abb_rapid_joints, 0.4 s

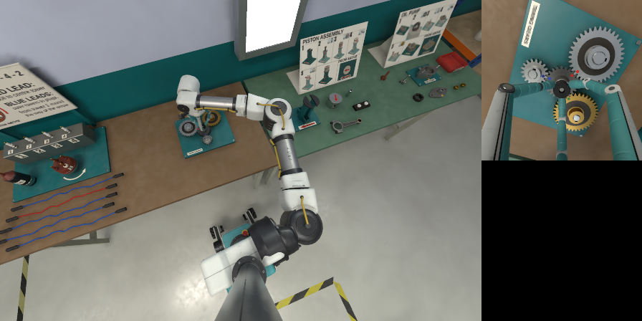R joints 101 22 -95 81 95 -88 71, 691 -68 74, 0 1 -100, 97 -23 0, 26, tips 0 -19 198, 17 10 199, -16 10 198. Torso joints 280. Base. Camera 114 -29 958, 32 -15 -93, -43 -91 0
MoveAbsJ [100.7,22.2,-94.8,81.0,95.2,-87.8,71.4], vmax, fine, tool0;
g_MoveTo 26.0;
Set_thumb [0.0,-19.3,198.2];
Set_index [16.6,10.4,198.8];
Set_middle [-16.4,10.1,198.4];
Set_torso [279.6];
Set_base [0.0,0.0,0.0];

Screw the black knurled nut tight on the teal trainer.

MoveAbsJ [102.1,22.2,-96.8,81.3,96.4,-86.4,135.8], vmax, fine, tool0;
g_MoveTo 11.5;
Set_thumb [0.0,-6.4,194.2];
Set_index [-2.3,-1.6,190.8];
Set_middle [0.7,-0.9,191.4];
